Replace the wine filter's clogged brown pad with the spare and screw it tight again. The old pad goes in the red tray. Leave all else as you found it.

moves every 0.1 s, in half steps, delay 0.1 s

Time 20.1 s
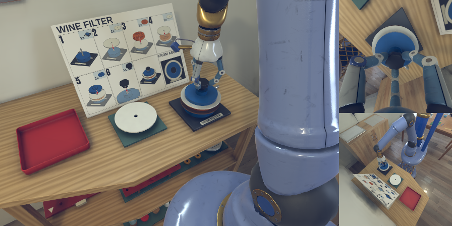C544 R528602395500600499540500592035t500474645i522511645m477512645e531497325

R501496504501392502500
R501496504502394499500
R501496504502394499500t500513495m519493492
R501496504502394499500
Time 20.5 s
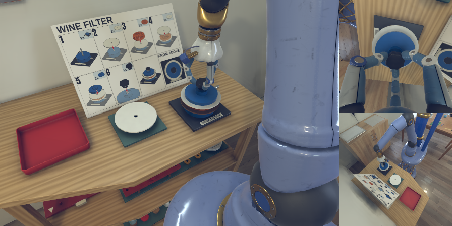C544 R528602394500600500462500593035t500474645i523510645m479513645e535496325

R501496504500394500500i481493491m518492492
R501496504502392499500
R501496504502392499500
R501496504502392499500
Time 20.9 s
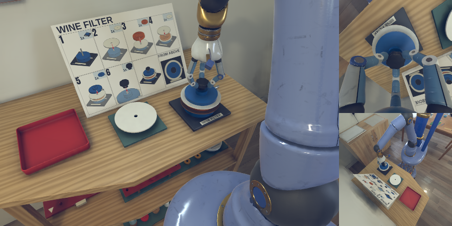C544 R528602394500600500412500547035t500474645i524510646m479513645e537496326

R501496504500394500500
R501496504500394500500
R501496504500394500500i479493490m517490491
R501496504502394499500
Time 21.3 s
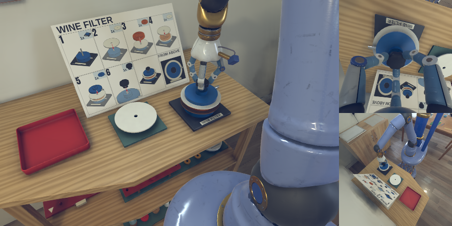C544 R528602395500600499408500460035t500476645i524511646m479514646e540496327

R501496504502392499500
R501496504500392500500
R501496502500394500500
R501496502503406501500
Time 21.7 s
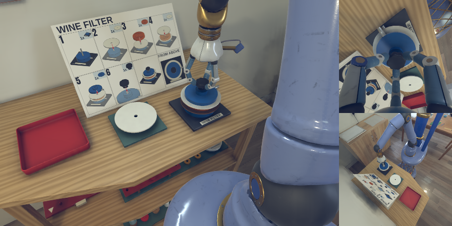C544 R528602395500600499465499406035t500476645i523513646m478514646e543496327

R501496502502422499500t500509496i484491492m517491492
R501496502500452500500t500504498i493496497m508496497
R501496502500478500500t500499500i501500500m501500500
Rt500499500m500501500
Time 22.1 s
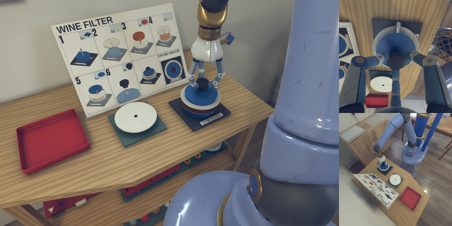C544 R528602395500600500512500401036t500476645i522513645m477515646e545496327

Rt500498500i502500500m499501500
Rt500498500i502501500
Rt500497500i503501500m498501499
R500500500500502500500
R500500500500524500500i501501500
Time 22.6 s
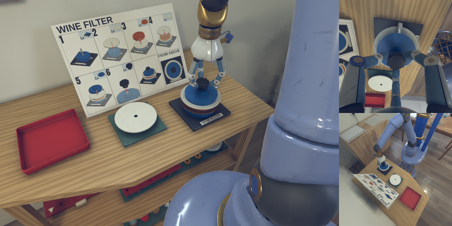C544 R528601395500600500513500401043t500472645i526515646m474516646e545496327

R500500500500552500500t500498500i501501500m499500500
R500500500500578500500t500497502i501501501m499500501
R500500500500596500500t500496502i502501501m498500501
R500500500500602500500
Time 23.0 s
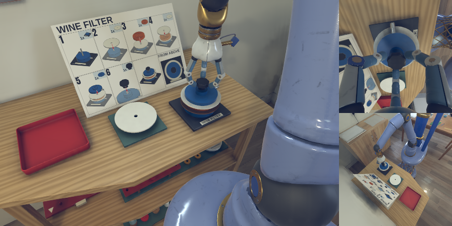C544 R528601395500600500469500405047t500469646i527516646m473517646e543496327

R500498500500604500500
R500498500501606502500
R500500500501606502500
R499500498498606501500
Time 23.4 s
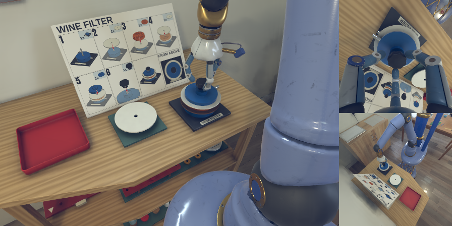C544 R528601395500600501410500456049t500468647i528516647m472516647e540496326

R500500500498606501500
R498500501500606500500
R500500500500604500500
R500500500500606500500
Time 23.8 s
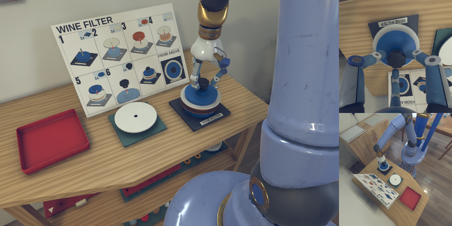C544 R528601395500600500403500524049t500468647i528516647m472516647e538496326

R500500500498606501500
R500500500498606501500
R500500500500606500500
R500500500500606500500
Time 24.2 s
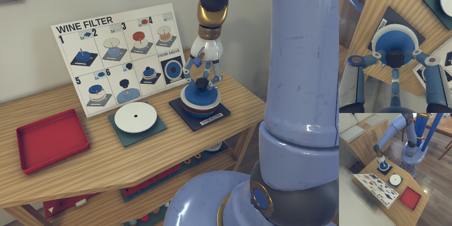C544 R528601395500600500459500591049t500468647i528516647m472516647e534496325

R500500500500604500500
R500500500500604500500
R500498500500606500500
R500498500500606500500
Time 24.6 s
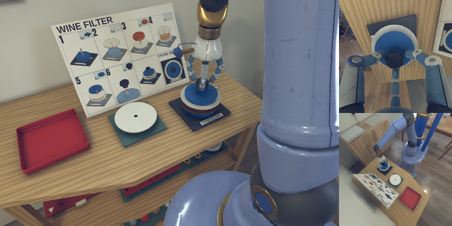C544 R528601395500600500527500596049t500468647i528516647m472516647e532497325

R500500500500606500500
R499500498500604500500
R499500498500604500500
R500500500500606500500
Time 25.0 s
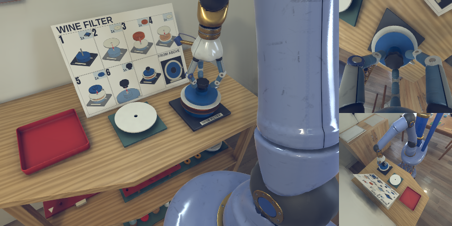C544 R528601395500600500592500539049t500468647i528516647m472516647e528497325

R500500500500606500500
R500500500500606500500
R500500500500606500500
R500500500500604500500
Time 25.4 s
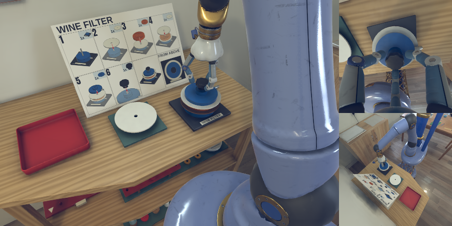C544 R528601395500600500592500461049t500468647i528516647m472516647e523498324

R500500500500604500500
R500500500500606500500
R500500500500604500500t500502500i498499500m501499500
R500500500498594501500t500508500i493496500m506496500
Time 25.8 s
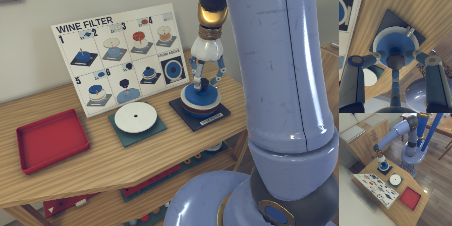C544 R528601395500600500545500411049t500468647i528516647m472516647e519499324

R500500500498576501500t500512500i490494500m510494500e466514500
R500502500499546498500t500504499i495497499m505497499
R498500501499518498500t500507497i489494495m511493495
Rt500513493i480491489m518488490
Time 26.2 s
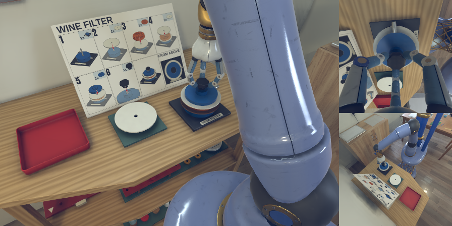C544 R528601395500600500490500401038t500475647i524512647m476515647e513502324

Rt500511495i482493492m515490493
R500500500500496500500t500511495i481492491m516489492
R500500500500476500500t500513495i479491490m518488491e491504499
R500498500500448500500t500509496i484494493m514491493
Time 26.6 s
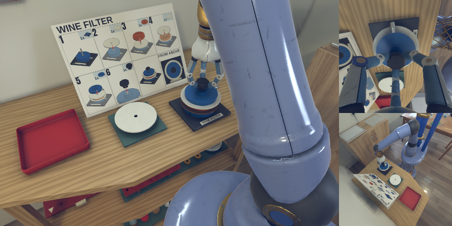C544 R528601395500600500492500400035t500476646i523512646m477513646e512502324

R498498501502422499500t500508497i486493494m514492494
R500498500503404501500t500510495i484492492m516492492
R499498498500396500500t500512495i482490491m519490491
R499498498500396500500t500514494i480489490m521490490
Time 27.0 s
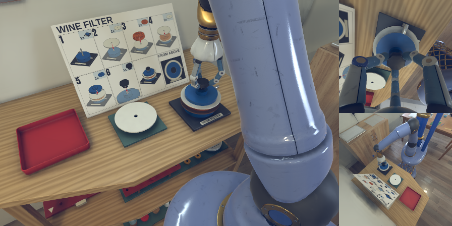C544 R528601395500600500551500414035t500476645i522512646m476512646e517500324

R499498498500394500500
R501498497500394500500
R502498499500394500500
R502498499501394502500
